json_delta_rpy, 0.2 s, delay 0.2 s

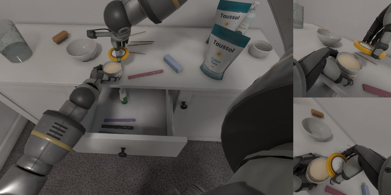R 727 -234 306, 2 6 -100, 89 -45 -1, 77, tips 13 -4 105, 18 86 105, 3 85 105, -11 80 102, -24 82 89. L 723 -184 225, 11 -85 -52, -99 -11 -4, 65, tips 12 0 105, 20 -78 105, 5 -77 105, -9 -35 47, -18 -36 42. Camera 292 -43 673, 45 -34 -83, -60 -80 0

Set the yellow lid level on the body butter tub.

{"right": {"position": {"x": -2.0, "y": 14.1, "z": -10.7}, "rotation": {"roll": 0.2, "pitch": -0.2, "yaw": 0.0}, "grip": 0.77}, "left": {"position": {"x": 0.0, "y": -0.1, "z": 0.0}, "grip": 0.62}}
